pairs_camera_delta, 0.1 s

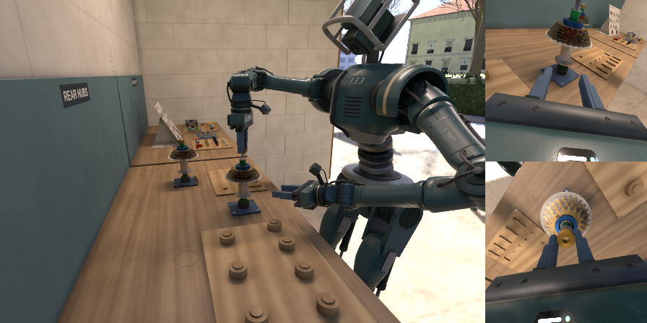R 0 -43 940, 2 95 30, -28 29 -91, 29. L 120 93 891, -79 -1 62, 60 -25 76, 48. Base. Camera 453, -2 -95 -30

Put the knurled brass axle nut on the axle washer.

R: position x=-1 y=+4 z=+2 rotation rx=-0.2 ry=+0.0 rz=-0.1 grip=-28 | L: position x=+0 y=+0 z=+0
